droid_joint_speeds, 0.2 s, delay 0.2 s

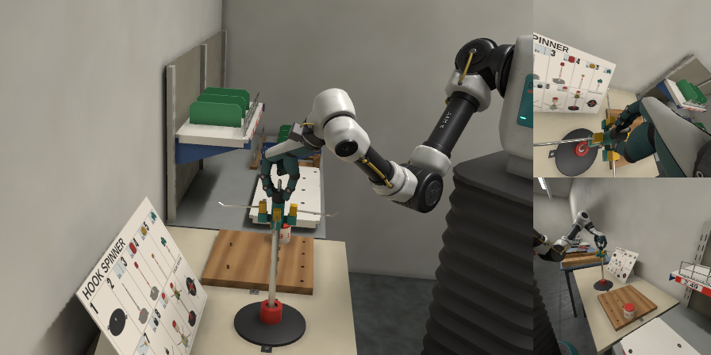R joints 34 -2 94 -41 -111 56, 498 -316 316, 1 0 -100, 25 -97 0, 21, tips 15 28 124, 24 63 125, 6 65 125, -10 43 56, -22 42 51. Torso joints 449. Base. Camera 1223 509 764, -60 -72 -35, -78 62 6

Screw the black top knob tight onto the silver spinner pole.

[-0.32, 0.46, 0.71, 1.38, 0.27, -1.35, 0.65, 0.002, -0.010, 0.000, 0.000, 0.025, 0.001, 0.001, 0.013, 0.001, 0.001, -0.005, 0.021, -0.003, -0.008, 0.017, 0.000, 0.000, 0.000, 0.00]
